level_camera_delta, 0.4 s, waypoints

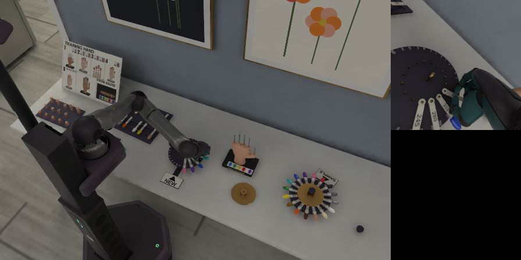R -39 1451 1006, 4 100 -2, 45 0 89, 0, tips 17 35 106, 19 56 109, 6 45 63, -10 43 56, -22 41 51. Base. Camera 1501, -3 78 63, 100 4 0

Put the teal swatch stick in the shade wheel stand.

R499500502500500500501t501504498i500496497m500499500r500500500l501499500 B500500500
